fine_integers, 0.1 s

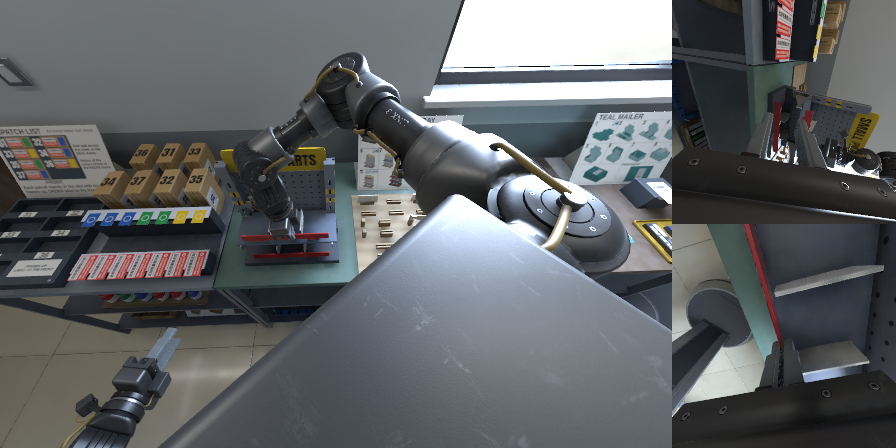R 480 -190 176, -5 -9 -100, 78 -63 2, 3. L 422 189 187, 67 -61 -42, 22 -37 90, 30. Base. Head -41 56. Camera 104 -47 794, 42 -37 -83, -65 -76 0
48044,-18968,17631,27776,13307,-1231,273,42209,18877,18708,19264,7102,6060,2992,0,0,0,-7139,9736

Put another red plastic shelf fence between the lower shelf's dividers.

48055,-18960,16819,27785,13300,-1186,0,42224,18895,18701,19261,7102,6059,2992,3,-2,-1,-7136,9735
